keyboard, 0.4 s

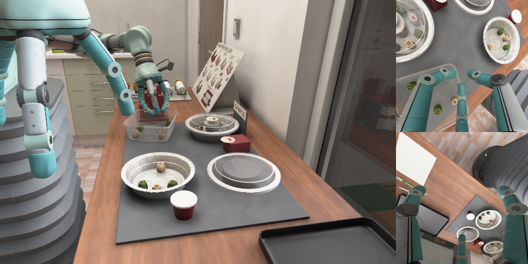R -144 111 267, 0 100 0, -29 0 96, 142, tips 0 -82 147, 71 41 147, -71 41 147. L -128 297 837, 28 86 -43, 8 -47 -88, 26, tips 0 20 147, 18 -10 146, -18 -10 147. Base. Camera 425, 1 41 91, 100 -2 0

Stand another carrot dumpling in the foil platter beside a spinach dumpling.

L> a2 f21 w23 l3
